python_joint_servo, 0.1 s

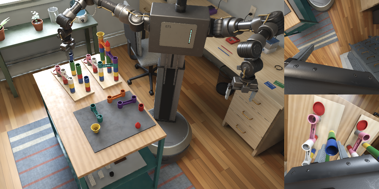R joints 62 121 -98 94 -58 12 -7, 49 -746 201, 0 1 -100, -95 31 0, 34. L joints 130 32 -129 91 -74 32 142, 539 328 419, 1 0 -100, 0 100 0, 110. Torso joints 858. Base. Camera 1524 -93 1368, -70 -6 -71, -11 99 3
right.servo_j([1.084, 2.112, -1.703, 1.640, -1.016, 0.206, -0.120])
right.gripper.move(0.034)
left.servo_j([2.264, 0.562, -2.255, 1.593, -1.294, 0.567, 2.475])
left.gripper.move(0.110)
torso.move(0.858)
base.move(0.000, 0.000, 0.000)

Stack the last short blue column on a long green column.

right.servo_j([1.100, 2.102, -1.739, 1.638, -0.992, 0.192, -0.116])
right.gripper.move(0.025)
left.servo_j([2.264, 0.563, -2.255, 1.595, -1.294, 0.566, 2.476])
